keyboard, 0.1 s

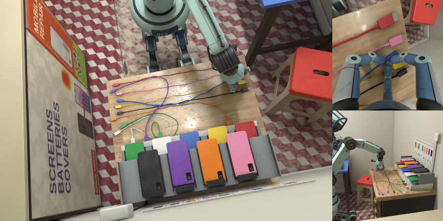R 210 1052 434, 30 95 11, 75 -17 -64, 16, tips 0 -15 132, 14 8 132, -13 8 132. Base. Camera 1054, -7 96 28, 100 7 0

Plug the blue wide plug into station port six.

> middle 0 -1 0
